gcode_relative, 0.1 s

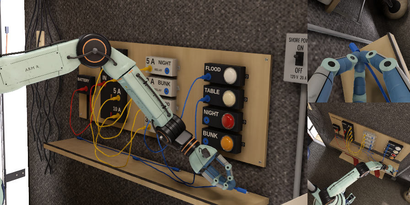R 664 -337 70, 48 -64 -60, -41 45 -80, 0, tips 0 -3 147, 5 5 148, -5 5 148. Base. Camera -320 -1475 583, 52 84 -18, 85 -52 2

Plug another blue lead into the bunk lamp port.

G91 G1 X-14.4 Y-9.9 Z16.3 A0.9 B0.3 C-0.2 S70.6
